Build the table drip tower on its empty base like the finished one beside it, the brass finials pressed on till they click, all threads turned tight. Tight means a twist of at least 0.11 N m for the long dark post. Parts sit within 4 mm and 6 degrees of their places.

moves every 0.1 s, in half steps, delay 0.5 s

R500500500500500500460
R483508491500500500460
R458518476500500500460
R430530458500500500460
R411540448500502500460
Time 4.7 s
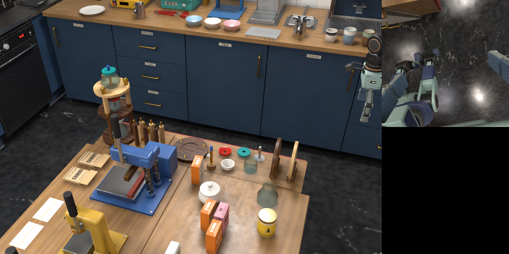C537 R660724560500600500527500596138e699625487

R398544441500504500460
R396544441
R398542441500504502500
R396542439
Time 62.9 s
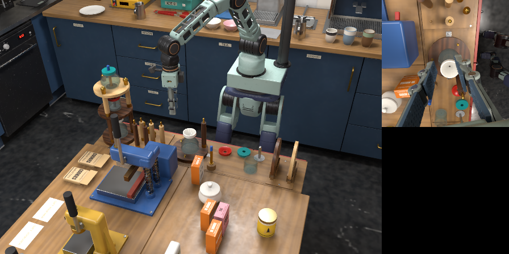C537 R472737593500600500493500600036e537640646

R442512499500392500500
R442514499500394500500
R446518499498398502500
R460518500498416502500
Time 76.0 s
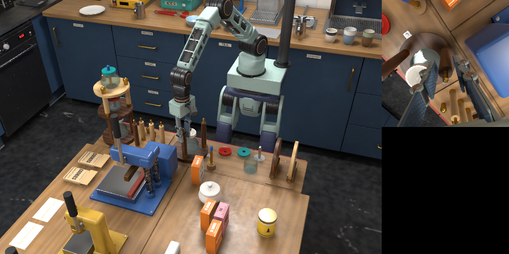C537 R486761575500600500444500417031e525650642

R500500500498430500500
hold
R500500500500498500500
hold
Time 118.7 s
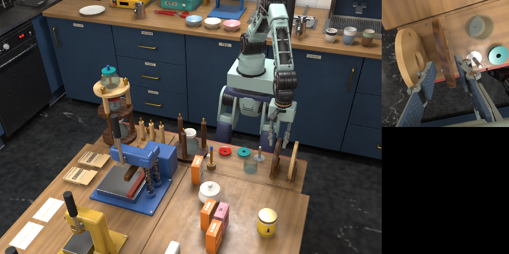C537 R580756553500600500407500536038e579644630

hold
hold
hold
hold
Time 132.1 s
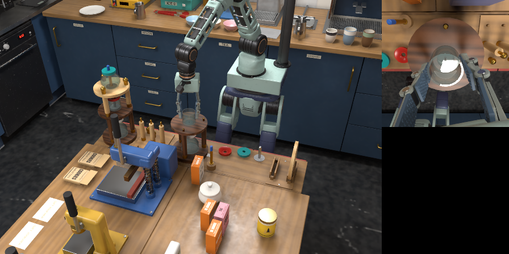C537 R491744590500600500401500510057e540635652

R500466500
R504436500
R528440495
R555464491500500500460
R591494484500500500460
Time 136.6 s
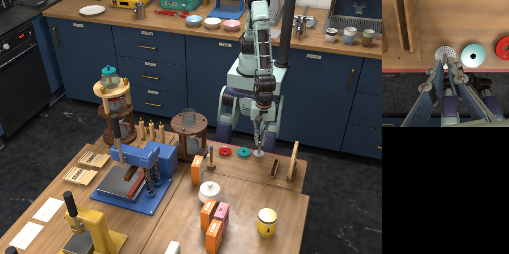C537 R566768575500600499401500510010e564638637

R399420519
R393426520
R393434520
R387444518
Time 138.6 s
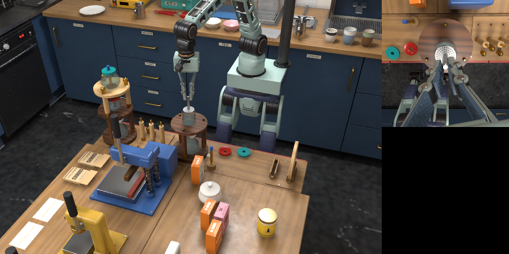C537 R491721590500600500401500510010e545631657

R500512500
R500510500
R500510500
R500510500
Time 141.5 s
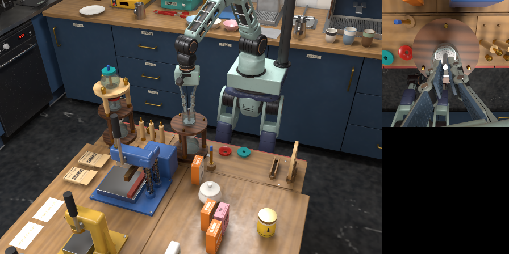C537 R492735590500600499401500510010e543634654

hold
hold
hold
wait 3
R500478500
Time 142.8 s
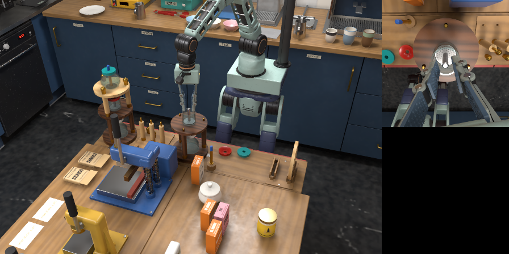C537 R492732590500600499401500510026e543633655

R596566491500540500500
R581584491502544498500
R568598492500546498500
R547608492500544498500
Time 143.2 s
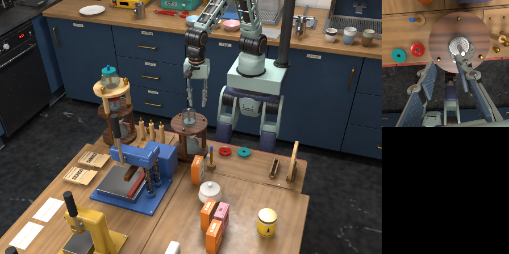C537 R504729589499600499402500520044e549630659

R533614493500544500500
R520616494500538500500
R512610497498530500500
R504590500498520500500
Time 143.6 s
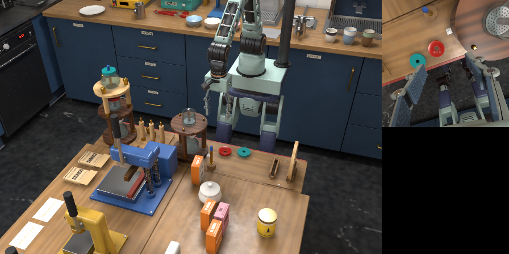C537 R524745587499600500413499548074e555629657

R502566500498510500500
R502534498498504500500
R500508500
hold
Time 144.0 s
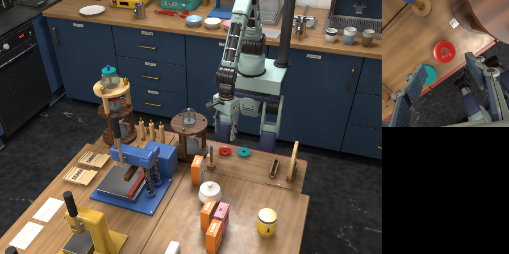C537 R530773586499600500433499574074e554638640

hold
R500518500
R500534500
R500538498
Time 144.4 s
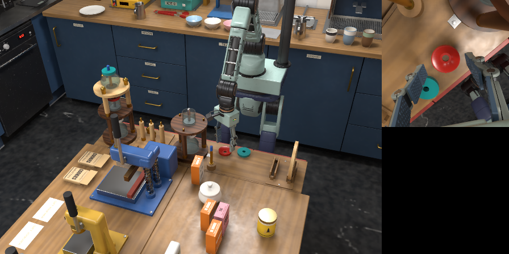C537 R531782585499600500437499577074e552642635

R500532500500500498500
R500518500
R500506500500500500500
hold
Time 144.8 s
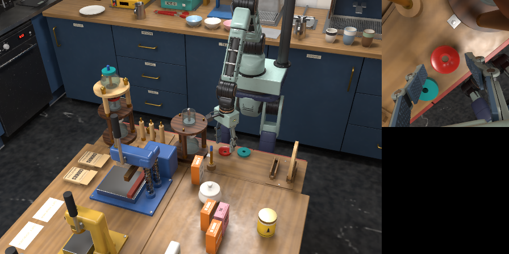C537 R530784586499600500437500577074e552643634

R500500500500500500478
hold
hold
hold
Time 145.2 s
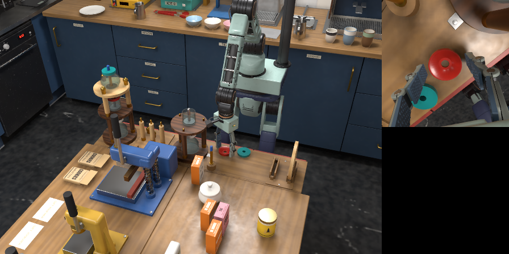C537 R530790586500600500437500577074e550647630

hold
hold
hold
hold
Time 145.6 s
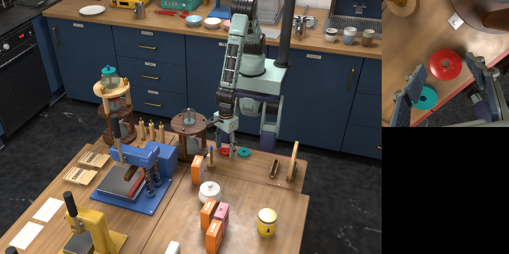C537 R530790586500600500437500577074e550647630

R500500500500500500492
hold
hold
hold
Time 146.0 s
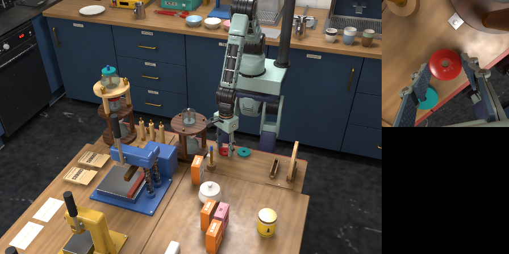C537 R530790586500600500437500577057e550647630

hold
R500488500
R500472500
R498438502
R496410502
R490390503
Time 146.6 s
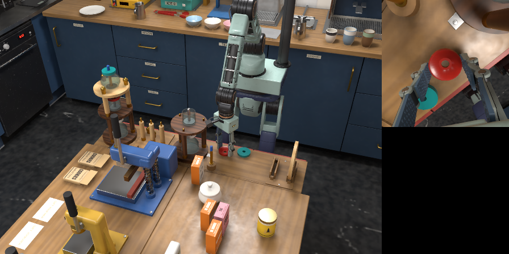C537 R530790586500600500437500577057e550647630

R482384504
R472384507
R465388507
R453392508
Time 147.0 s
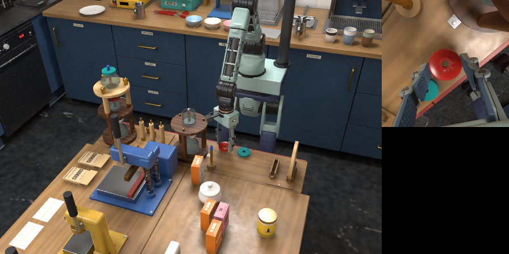C537 R530777586500600499437500577057e552640638

R440396507
R426408509
R416420506
R404440505
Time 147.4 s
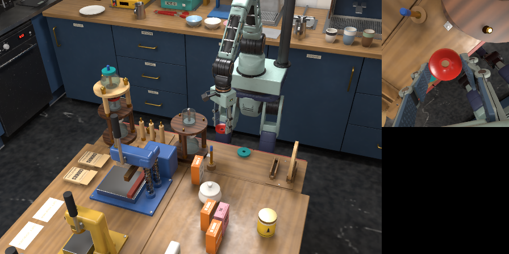C537 R526755587500600499437500577057e555633649

R400460505
R418488503
R446510501
R472512501
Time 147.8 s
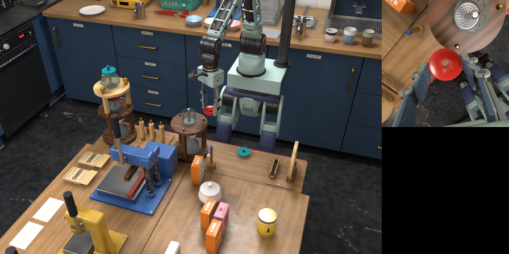C537 R510732589500600499437501577057e554629658

hold
hold
hold
R500502498
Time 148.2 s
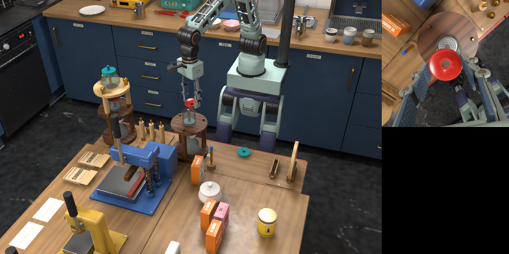C537 R493728590501600500437500577057e547632654

R502504498
R502508498500500502500
R502510500
R500510500
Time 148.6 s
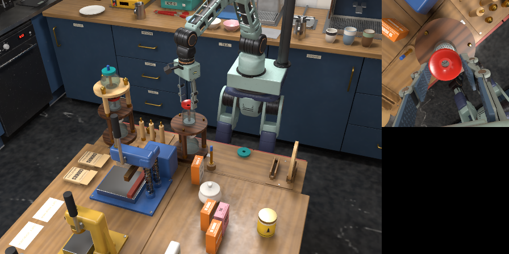C537 R492728590500600500437500577057e547633654

R500510500
R500510500
R500510500
R500510500
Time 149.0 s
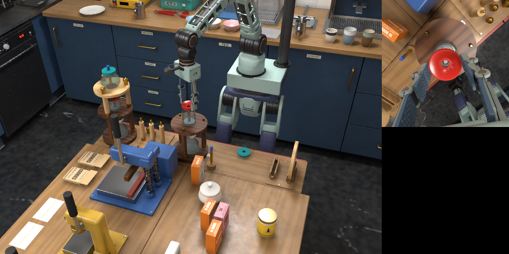C537 R492729590499600500437499577057e547633653

R500510500
R500508502
R500508500
R500508500
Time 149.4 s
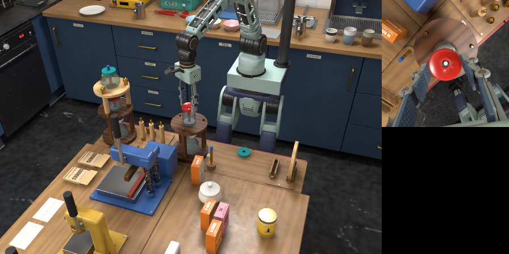C537 R492732590499600500437499577057e546633653

R500510500
R500510500
R500510500
R500508500
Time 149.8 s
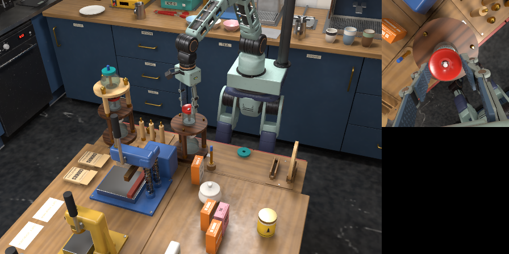C537 R492734590499600500437499577057e546633652

hold
R500500500
hold
hold
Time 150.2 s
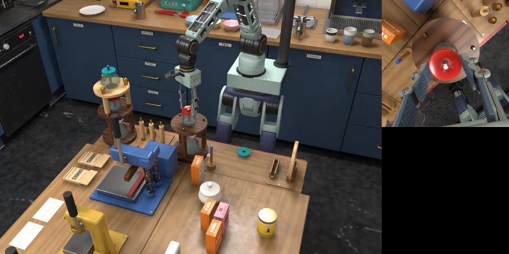C537 R492736590499600500437499577057e546634652

hold
hold
hold
R500500500500500500513
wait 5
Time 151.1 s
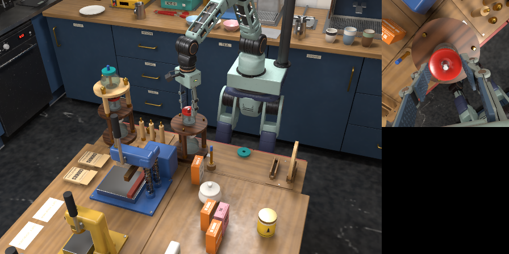C537 R492736590499600500437499577057e546634652

hold
hold
R500484500
R496468502
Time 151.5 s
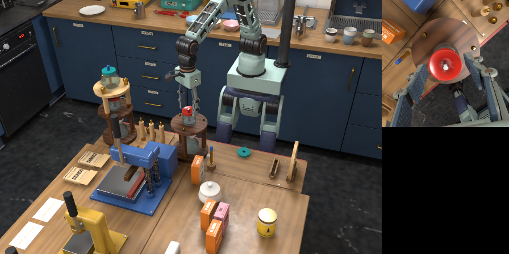C537 R492736590499600500437499577070e546634652

R475460508500504500500
R445466513500510500466
R414498524500516498500
R393534534500522498500
R391568540500526500500
R409586538500526500500
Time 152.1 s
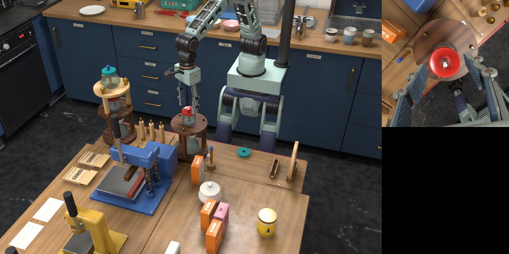C537 R491732590499600500437499578070e546633653

R440582530500518502500
R465568517498510502500
R487540507
R498514502500502502500
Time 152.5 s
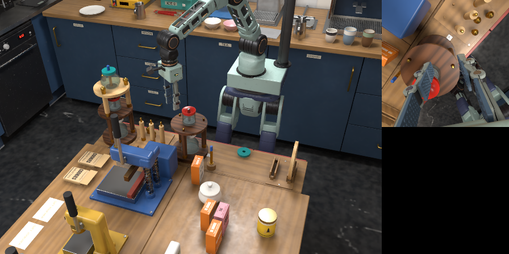C537 R471734596500600500448500586040e538637650

hold
hold
R500526500
R498554500
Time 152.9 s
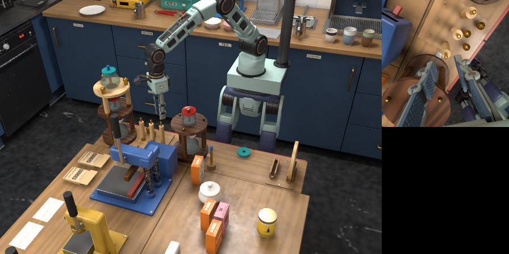C537 R460750602500600500459500591036e528645646

R500570500
R500568498
R502566500
R500556500
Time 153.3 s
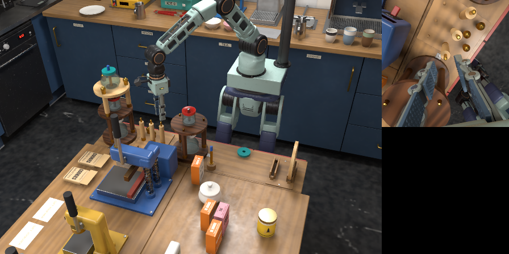C537 R460751602499600500459500591036e527645646

R500532500
hold
hold
R500498500500500500476
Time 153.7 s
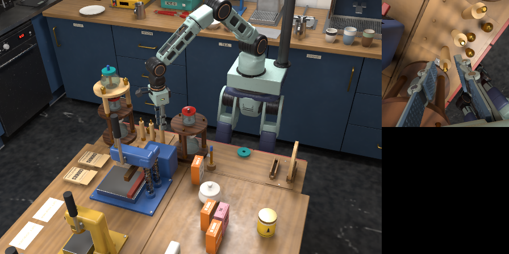C537 R460766602499600500459499591036e524650643

hold
hold
hold
hold
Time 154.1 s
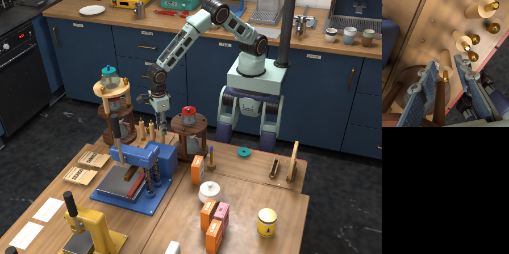C537 R460772602499600500459499591036e522653641

hold
hold
hold
R500482500
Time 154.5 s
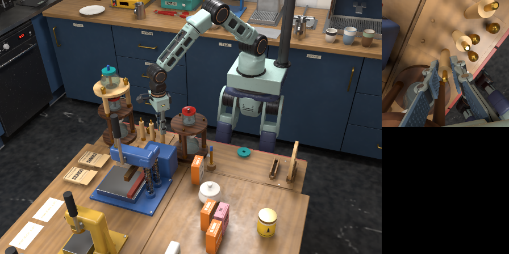C537 R460772602499600500459499591021e522653641

R500458500
R502422504
R509400507
R521386512
R534388519
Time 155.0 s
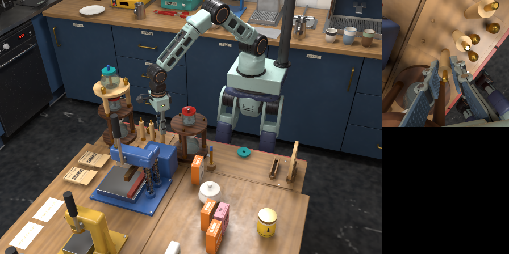C537 R460772602499600500459499591020e522653641

R548396524
R560402523
R580414517
R595434509
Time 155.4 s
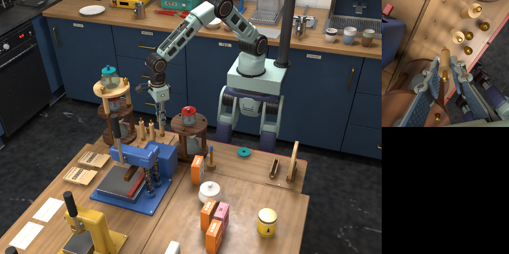C537 R461756603499600500459500591020e527646645

R606456490
R610474472
R602494451
R589512438
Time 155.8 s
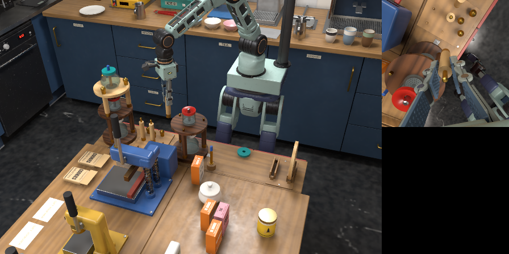C537 R471733607499600499459500591020e539634655

R563526442
R538528456
R514518479498500498500
R503506492
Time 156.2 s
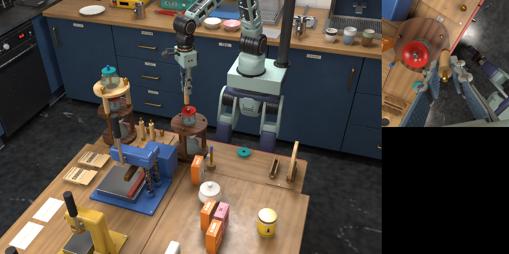C537 R493722605499600500459500591020e553627665

R500500500
hold
hold
R500504500
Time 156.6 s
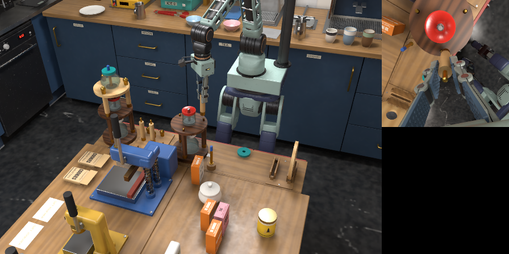C537 R507727594499600501459499591020e555628661

R498508500498500500500
R500510500
R500508502
R500510500
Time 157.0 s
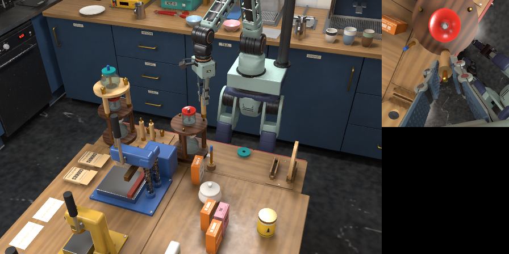C537 R507727593500600500459500591020e555628661

R500512500
R500512500
R500510500
R500508500
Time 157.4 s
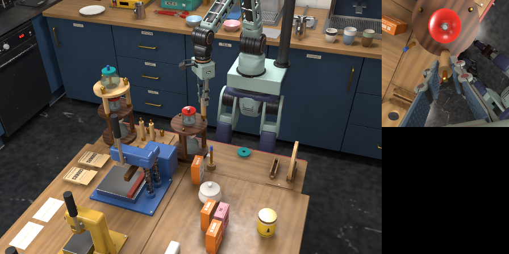C537 R507729593500600499459501591020e555628661

R500508500
hold
R500500500
hold
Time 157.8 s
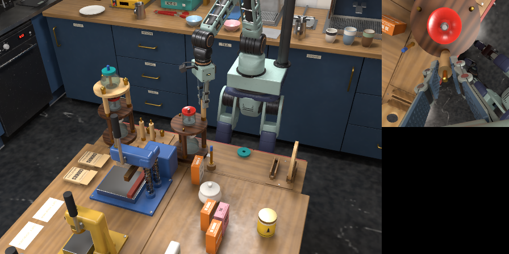C537 R507732593500600499459501591020e555628660

hold
hold
hold
hold
R500500500500500500513
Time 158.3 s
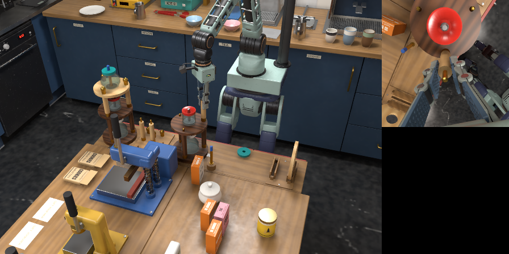C537 R507732593500600499459501591020e554628659

hold
hold
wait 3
R500470500
R500438500
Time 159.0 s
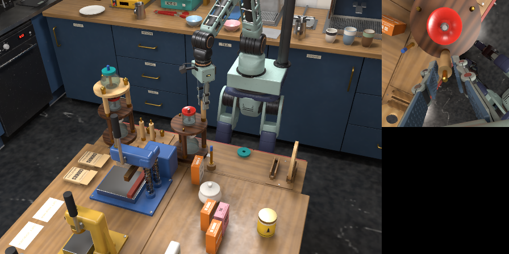C537 R507732593500600499459501591032e554628659

R500420500
R496424502
R478448506
R453480510502500500503
R419516517
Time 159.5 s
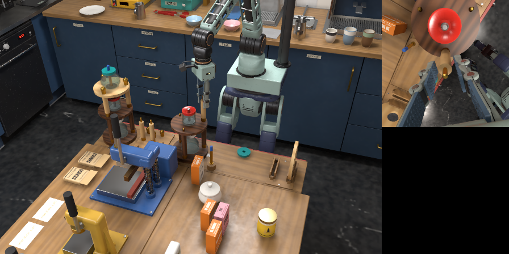C537 R507728593500600499459501591033e555628660

R396546522
R384562525
R384570527
R386574527
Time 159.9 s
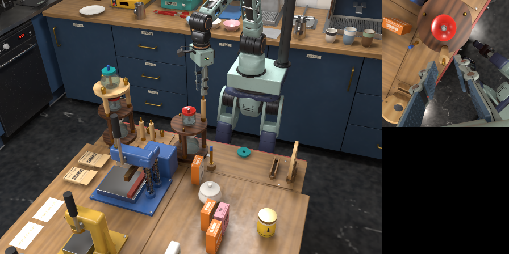C537 R504714594500600499459501591033e556627664

R390576524
R390580522
R398580521500500502500
R421570517
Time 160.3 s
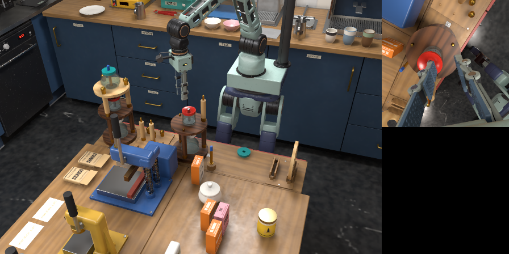C537 R479726600500600500459500591036e543633655

R447556511
R474530504
hold
hold
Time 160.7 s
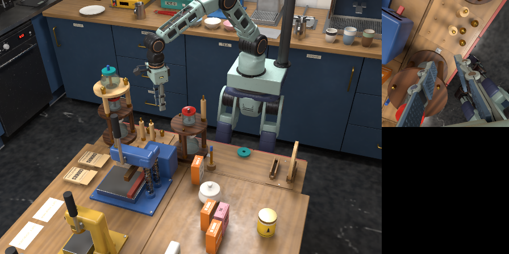C537 R458741604501600500459500591036e530642649

hold
R500526500
R500554500
R500570498
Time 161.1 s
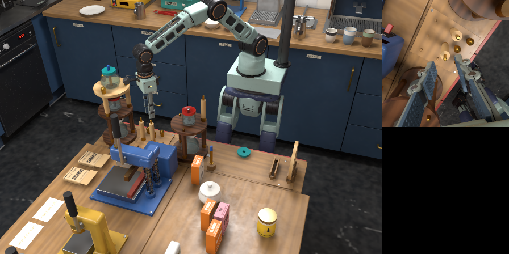C537 R448751607500600500459500591036e520650646

R500570498
R500564500
R500556500
R500534500
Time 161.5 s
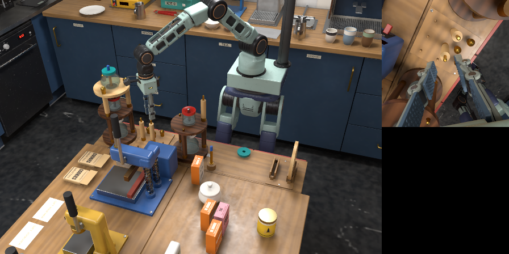C537 R448754607500600500459500591036e520651646

hold
hold
R502498500500500500476
hold
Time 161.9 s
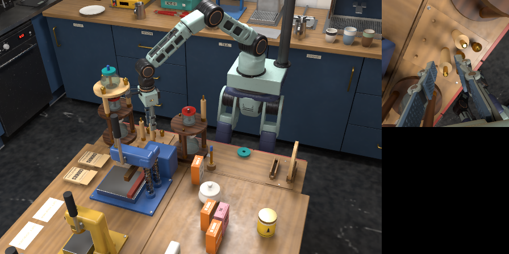C537 R448769607500600500459500591036e516656643

R500500500
hold
hold
hold
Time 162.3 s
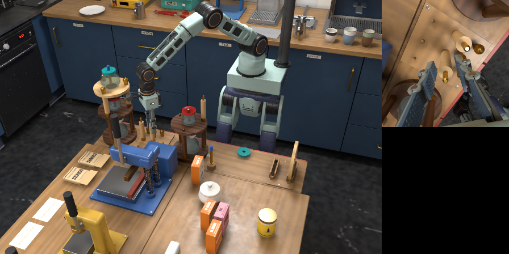C537 R448772607499600500459500591036e515658642

hold
hold
R500480500
R502456500
